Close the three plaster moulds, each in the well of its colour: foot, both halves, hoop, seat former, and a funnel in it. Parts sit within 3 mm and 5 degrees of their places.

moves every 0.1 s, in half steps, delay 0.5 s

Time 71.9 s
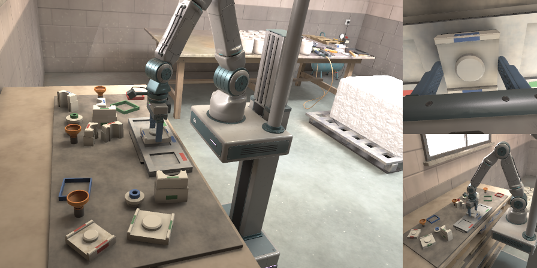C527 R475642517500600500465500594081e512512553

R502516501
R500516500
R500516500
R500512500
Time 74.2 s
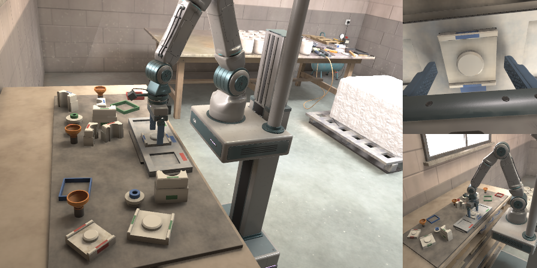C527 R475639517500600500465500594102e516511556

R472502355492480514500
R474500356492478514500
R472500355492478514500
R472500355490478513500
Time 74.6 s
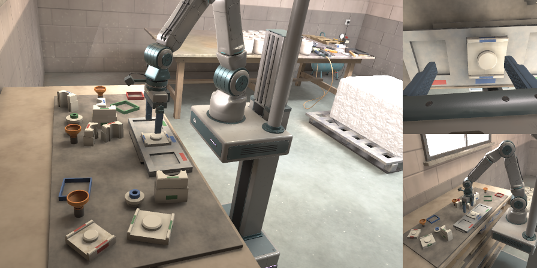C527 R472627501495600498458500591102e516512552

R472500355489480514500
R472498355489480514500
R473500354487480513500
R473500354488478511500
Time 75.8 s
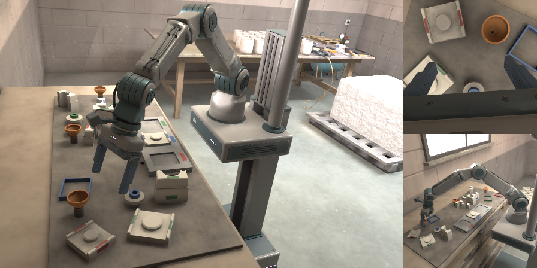C527 R456627414477594473424500565102e500549506

hold
hold
hold
hold
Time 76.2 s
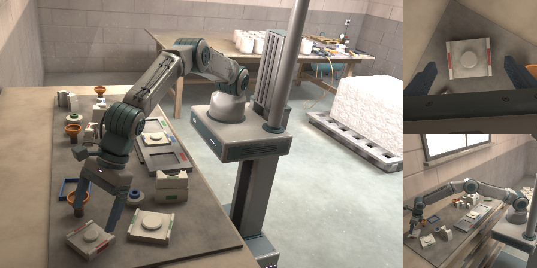C527 R453638397476591466419500558102e499565497

hold
R499510502
R500522503501500498500
R499540502
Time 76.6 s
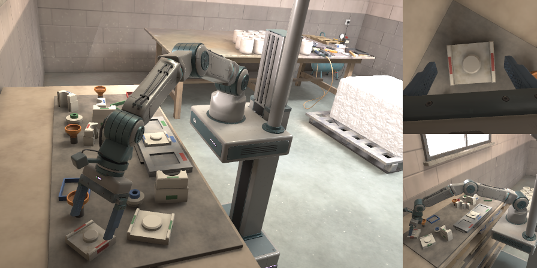C527 R452639397475591465419500558102e499566496

R500546500
R499538502
R502518501
R500504500
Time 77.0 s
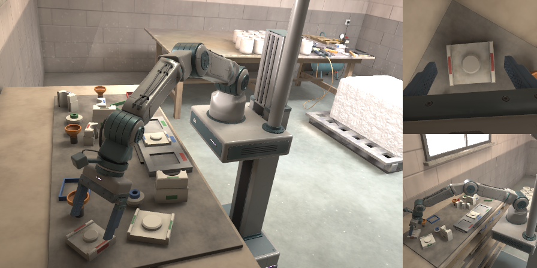C527 R452640397475591465419500558102e498566496

R500502500
R500500500500500500470
R499500502
hold
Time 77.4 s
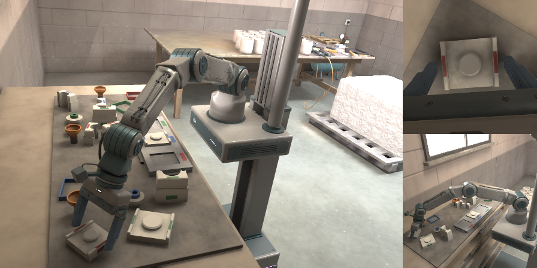C527 R452648397476591466419500558102e498570495

hold
hold
hold
R500488500
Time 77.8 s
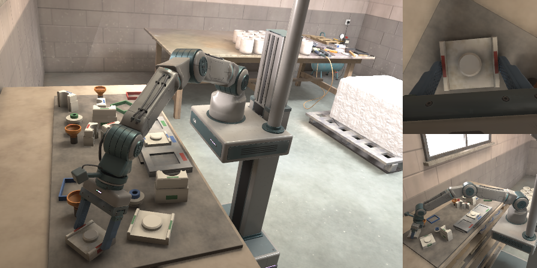C527 R452649397476591466419500558083e498570495

R502474504
R508446519500494500500
R515420542500486500500
R525404574500478500500
R536408603500470500500
R543430619500464500500
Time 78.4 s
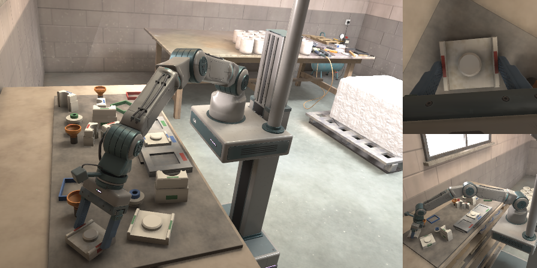C527 R452647397476591466419500558083e498569496

R546454626501462498500
R546478629501460498500
R546492629501460498500
R546498629501460498500e482448613
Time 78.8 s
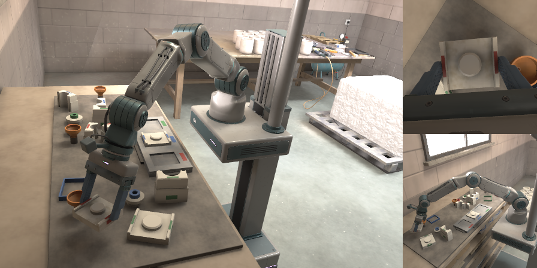C527 R457630410480591463411500547083e497547509

R546500629501460498500
R546502629500460500500
R547506630498460499500
R547526630501460498500
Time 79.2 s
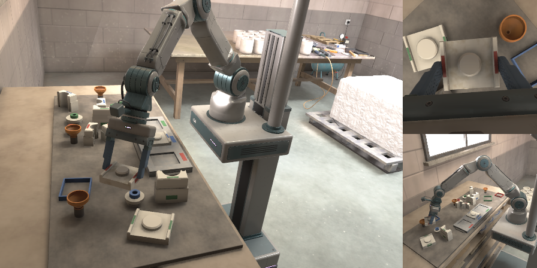C527 R465624432490591459403500524083e496531527

R544548627501462498500
R540568614501466498500
R535574594500470497500
R524558563501480498500
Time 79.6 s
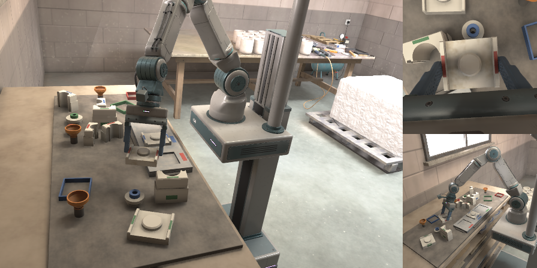C527 R474624458501591458400500497083e494522549

R513534536500488500500
R506512512
R502504504
hold
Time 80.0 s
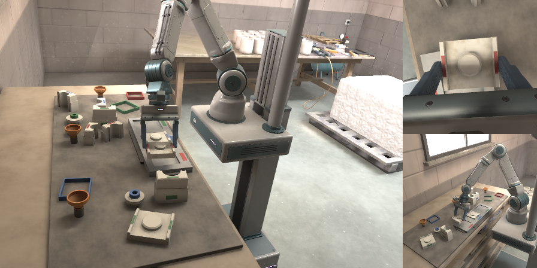C527 R483634482512591460404500473083e490520566

hold
hold
R499504502
R500510503
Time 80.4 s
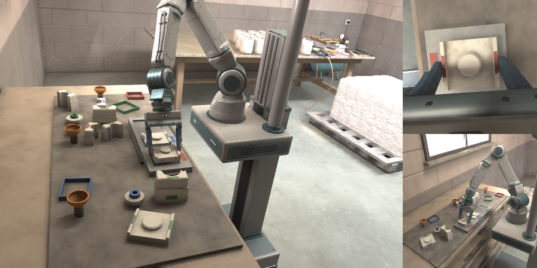C527 R486641488515591461406501465083e485523571

R502514501
R500514500
R500514500
R500514500
hold
